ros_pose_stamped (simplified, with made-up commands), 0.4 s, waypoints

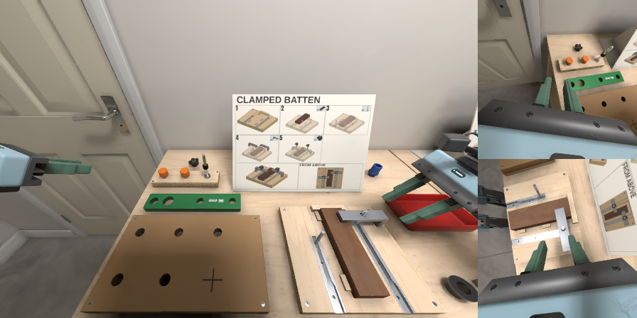R 411 -344 121, 1 51 -86, 100 1 1, 42. L 470 350 184, 66 -26 -71, -36 -93 0, 24. Base. Head 0 40. Camera 216 0 420, 76 0 -64, 0 -100 0
right_pose: {position: {x: 0.4106, y: -0.3438, z: 0.1212}, orientation: {x: -0.679, y: -0.685, z: -0.190, w: 0.183}}
right_gripper: {position: 0.0424}
left_pose: {position: {x: 0.4697, y: 0.3500, z: 0.1839}, orientation: {x: 0.908, y: -0.170, z: 0.376, w: 0.070}}
left_gripper: {position: 0.0243}
base: {forward: 0.0000, left: 0.0000, turn_left: 0.000}
head: {pan: 0.000, tilt: 0.700}

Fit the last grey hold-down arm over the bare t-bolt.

right_pose: {position: {x: 0.3695, y: -0.4276, z: 0.1382}, orientation: {x: -0.673, y: -0.671, z: -0.223, w: 0.217}}
left_pose: {position: {x: 0.4694, y: 0.3498, z: 0.1841}, orientation: {x: 0.908, y: -0.170, z: 0.376, w: 0.070}}
head: {pan: -0.001, tilt: 0.698}
